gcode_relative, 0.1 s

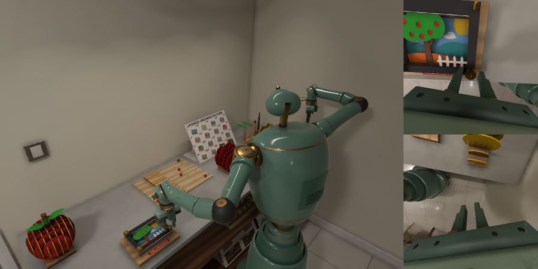R 315 -512 290, 0 0 -100, 61 -79 0, 18. L 155 609 71, 0 0 -100, 7 -100 0, 34. Base. Camera -654 886 952, 78 -45 -44, -51 -86 -2

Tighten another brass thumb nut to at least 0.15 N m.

T2 G91 G1 X0.0 Y0.0 Z0.0 A0.0 B0.0 C12.8 S34.3
